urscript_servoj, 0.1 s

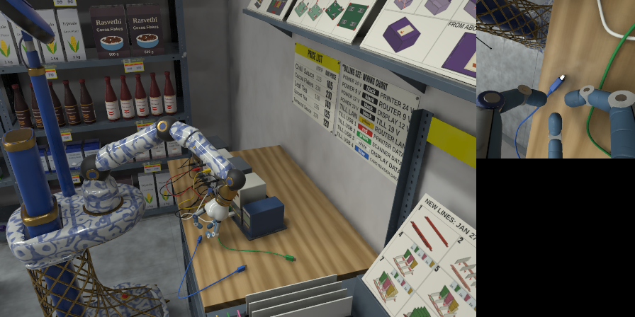R joints 20 57 -43 73 23 87 -32, 373 -335 906, -40 24 -88, 76 -44 -47, 26, tips 0 -21 133, 18 11 132, -19 10 132. Torso joints 526. Base. Camera 6 -1402 1790, 38 80 -46, 90 -44 -2
servoj([0.3515, 0.9990, -0.7432, 1.2824, 0.4078, 1.5204, -0.5600])
rq_move(208)
set_thumb([0.000, -0.021, 0.133])
set_index([0.018, 0.011, 0.132])
set_middle([-0.019, 0.010, 0.132])
set_torso([0.526])
set_base([0.000, 0.000, 0.0000])

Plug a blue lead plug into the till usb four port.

servoj([0.3487, 0.9672, -0.7559, 1.2646, 0.3914, 1.5683, -0.5589])
set_index([0.019, 0.011, 0.132])
set_torso([0.503])
set_base([0.000, 0.000, -0.0001])
